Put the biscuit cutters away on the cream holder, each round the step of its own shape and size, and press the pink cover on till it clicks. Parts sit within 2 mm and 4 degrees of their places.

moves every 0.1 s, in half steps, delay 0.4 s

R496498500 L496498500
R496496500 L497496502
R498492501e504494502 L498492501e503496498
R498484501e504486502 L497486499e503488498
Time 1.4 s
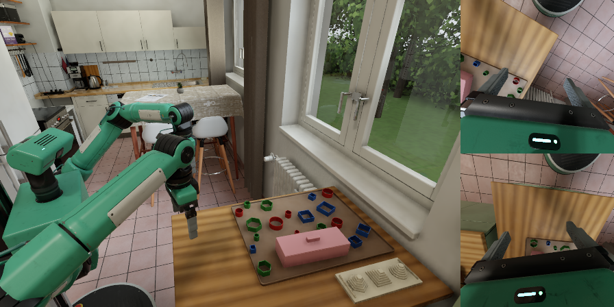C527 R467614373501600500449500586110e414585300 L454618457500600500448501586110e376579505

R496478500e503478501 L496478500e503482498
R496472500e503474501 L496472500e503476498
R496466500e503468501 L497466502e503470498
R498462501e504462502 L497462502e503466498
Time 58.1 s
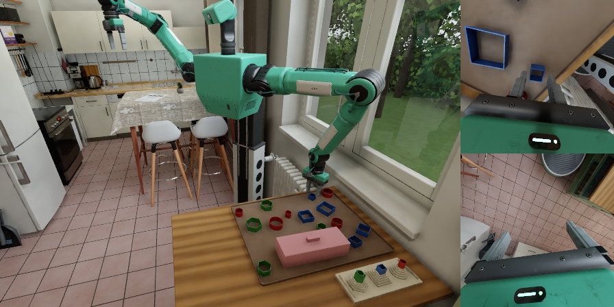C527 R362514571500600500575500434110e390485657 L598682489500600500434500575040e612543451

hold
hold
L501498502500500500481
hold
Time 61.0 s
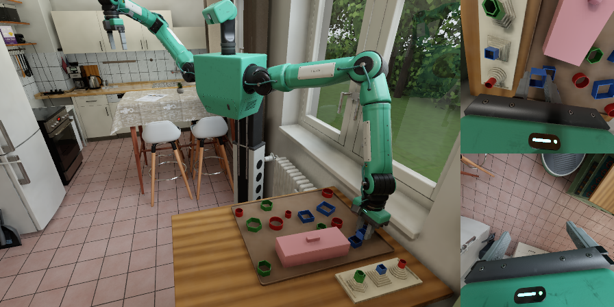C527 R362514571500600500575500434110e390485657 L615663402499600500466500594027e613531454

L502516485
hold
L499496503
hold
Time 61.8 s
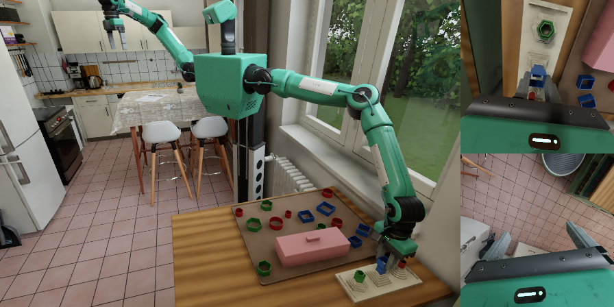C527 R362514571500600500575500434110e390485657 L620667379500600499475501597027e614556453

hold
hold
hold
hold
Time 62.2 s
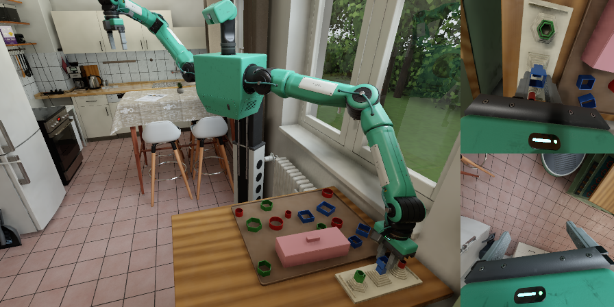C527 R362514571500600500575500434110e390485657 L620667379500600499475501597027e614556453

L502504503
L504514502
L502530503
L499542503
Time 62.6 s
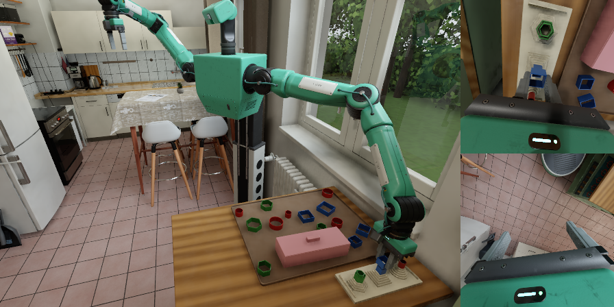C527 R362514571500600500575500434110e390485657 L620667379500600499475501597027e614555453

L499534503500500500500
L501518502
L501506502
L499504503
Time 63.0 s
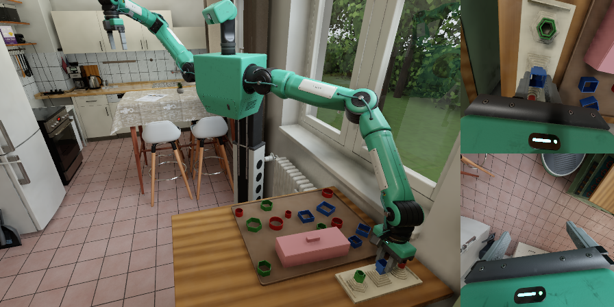C527 R362514571500600500575500434110e390485657 L620672379500600500475500597027e613560453

hold
hold
hold
L500498504500500500510
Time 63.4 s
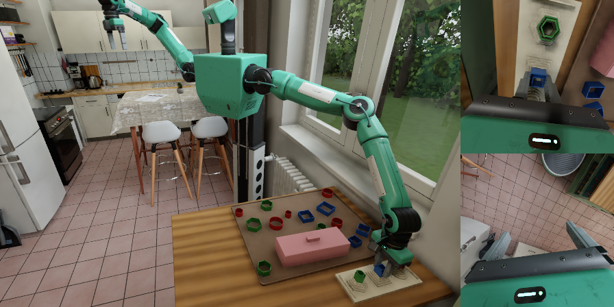C527 R362514571500600500575500434110e390485657 L620677379500600500475500597027e612566453

hold
hold
hold
L499492503
L498464504
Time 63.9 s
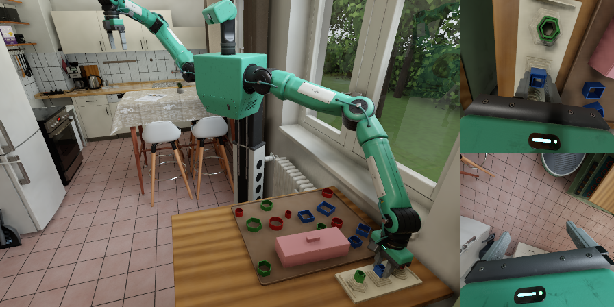C527 R362514571500600500575500434110e390485657 L620677379500600500475500597028e612566453

L491434508
L467424522500496500500
L441434542500492500503
L426454556501492502500
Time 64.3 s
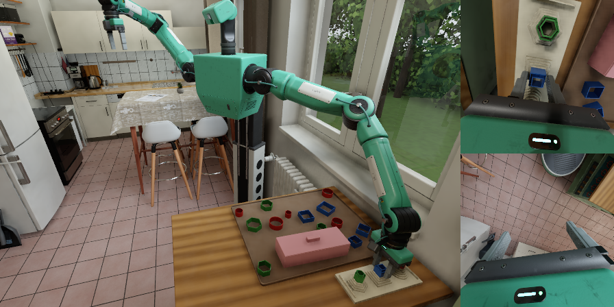C527 R362514571500600500575500434110e390485657 L620676379500600500475500597037e612566453

L417472564501492502500
L419488567501492502500
L422494572501492502500
L427498577500492500500
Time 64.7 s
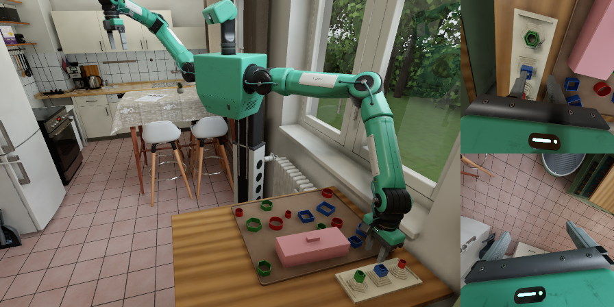C527 R362514571499600500575500434110e390485657 L611662385500600499471501596040e614546453

L428498578500492500500
L431498583501492502500
L435498586501492502500
L440498590501492502500
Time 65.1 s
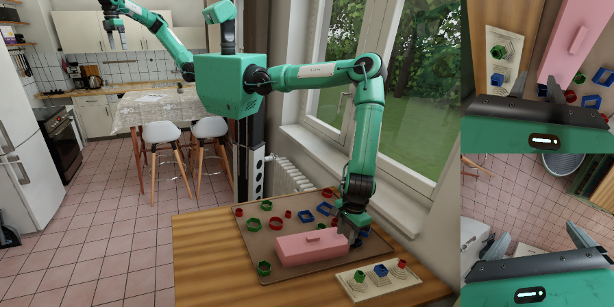C527 R362514571500600500575500434110e390485657 L594660401500600500466500594040e612531453

L445500591501492502500
L449504594500490500500
L455510595500490500500
L460518596501492502500
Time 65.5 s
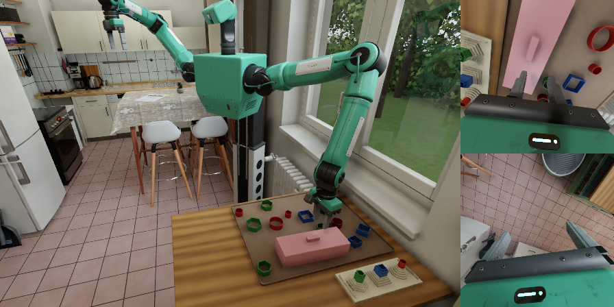C527 R362514571500600500575500434110e390485657 L579660419500600500460500592040e608523452

L465528593501492502500
L472544585500492500500
L477558570500492500500
L487560545
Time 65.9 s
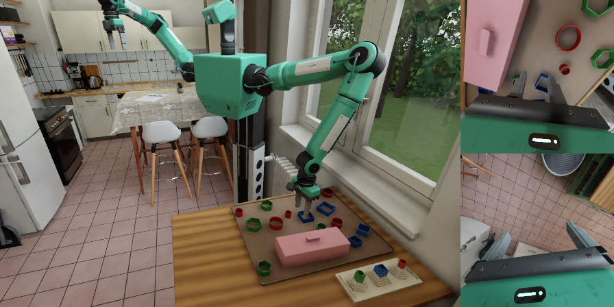C527 R362514571500600500575500434110e390485657 L568662440500600500454500589040e607523451

L496552521500498500500
L500528507
hold
L501498502
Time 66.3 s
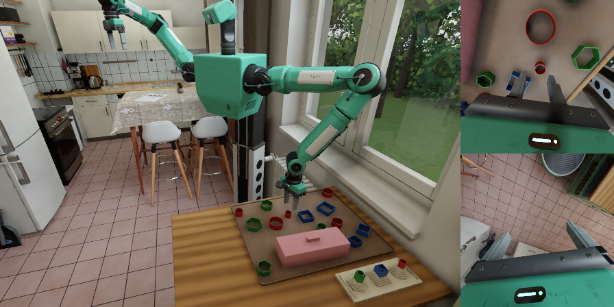C527 R362514571500600500575500434110e390485657 L562673457500600500449500586040e613538453

hold
L501502502
L502514499
L503526498
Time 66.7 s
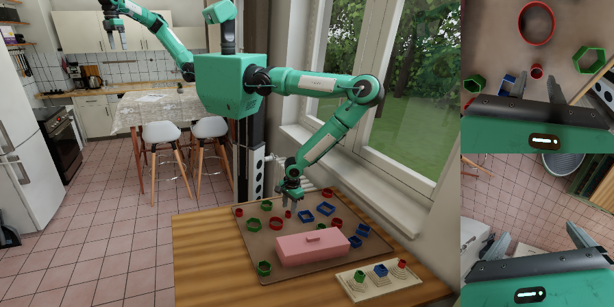C527 R362514571500600500575500434110e390485657 L562678458500600500449500586040e614547453

L503528501
L501524502
L501514502
L501506502
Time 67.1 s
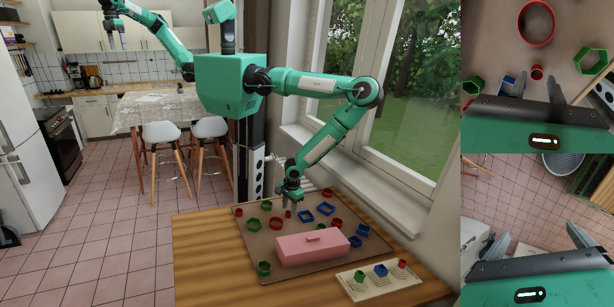C527 R362514571500600500575500434110e390485657 L562680458500600500449500586040e615548454

hold
hold
L499498503500500500481
hold
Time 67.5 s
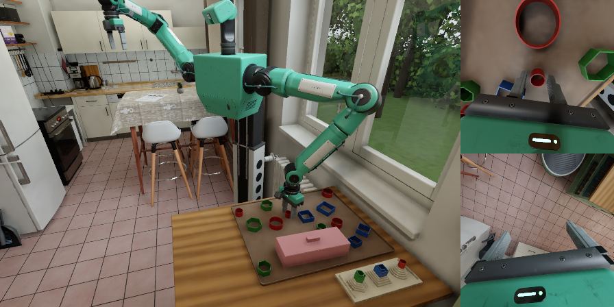C527 R362514571500600500575500434110e390485657 L562685457500600500449500586040e615554455

hold
hold
L502494499
L506466494
L511434484
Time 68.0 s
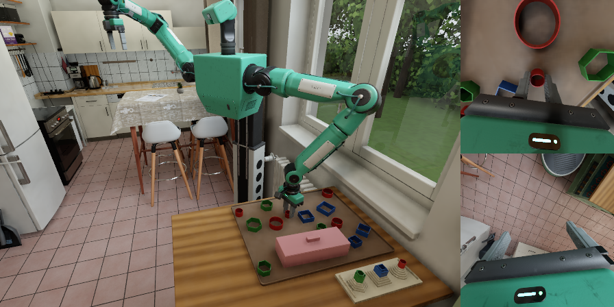C527 R362514571500600500575500434110e390485657 L562685458500600500449500586027e615554455

L521424462
L534430440
L544446427500502500500e472412489
L554462419
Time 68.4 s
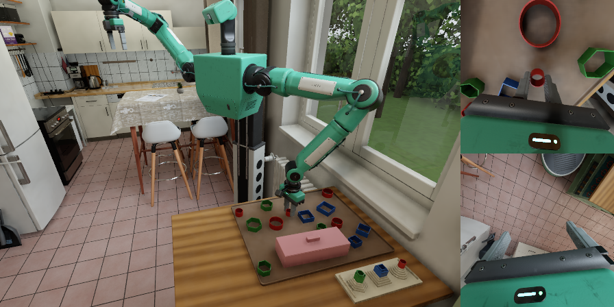C527 R362514571500600500575500434110e390485657 L563680456500600500449500586027e615551454

L562476416
L566484416
L569490417
L571494420499502498500
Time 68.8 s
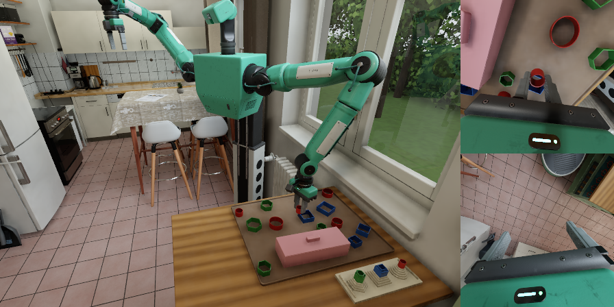C527 R362514571500600500575500434110e390485657 L571666442500600500450500586027e610529452

L574496425
L578498428500502500500
L583500432
L585500435
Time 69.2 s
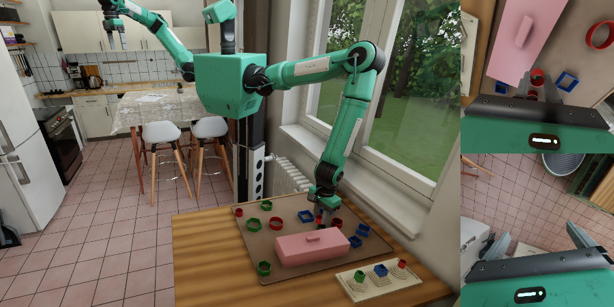C527 R362514571500600500575500434110e390485657 L585663423500600500450500586027e606522450

L584498438499502498500
L586498441
L591498445499502498500
L593500449
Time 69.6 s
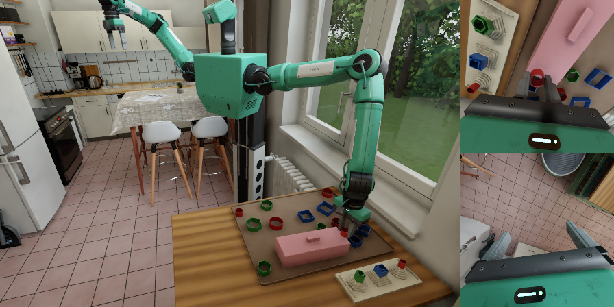C527 R362514571500600500575500434110e390485657 L603663406500600500450499587027e611528453

L594502455
L590506460499502498500
L565514472
L538522486
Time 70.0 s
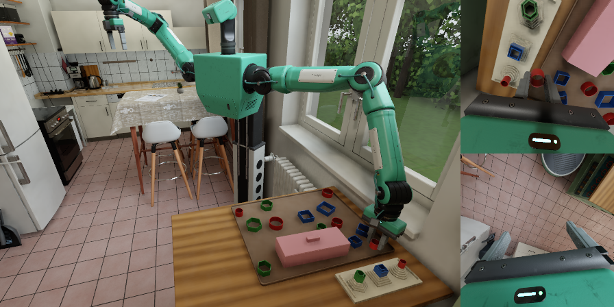C527 R362514571500600500575500434110e390485657 L622663393500600500452500588027e614538454

L517516494
hold
hold
L499496505
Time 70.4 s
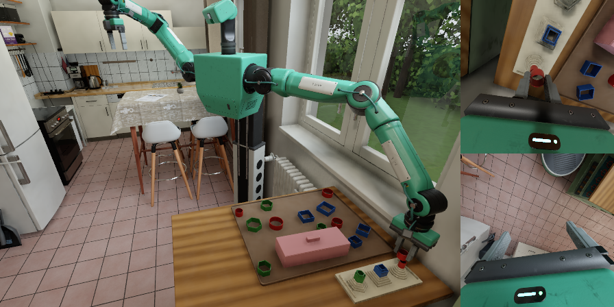C527 R363514571500600500575500434110e390485657 L639666384500600500452500588027e615553454

hold
hold
L500502504
L499508505
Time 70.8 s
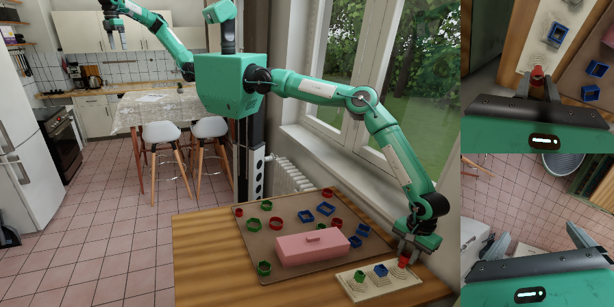C527 R362514571500600500575500434110e390485657 L640668384500600500452500588027e614557454

L499526505
L499540505
L498534504
L500516500498500501500
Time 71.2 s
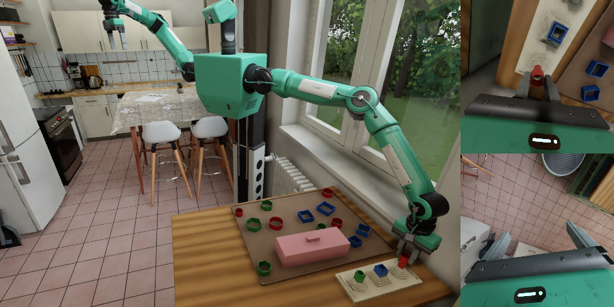C527 R362514571500600500575500434110e390485657 L640669384500600500452500588027e614557454

L501508502
L500504504500500500500
hold
L499498503
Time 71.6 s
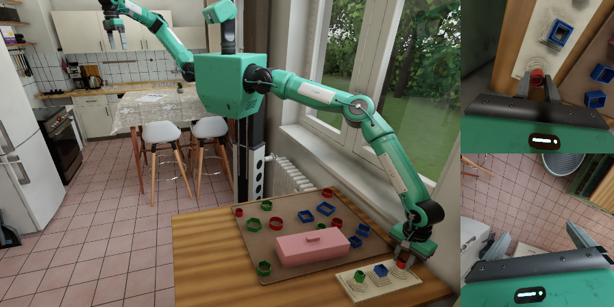C527 R362514571500600500575500434110e390485657 L640676384500600500452500588027e613564454

hold
hold
L499498503500500500510
hold
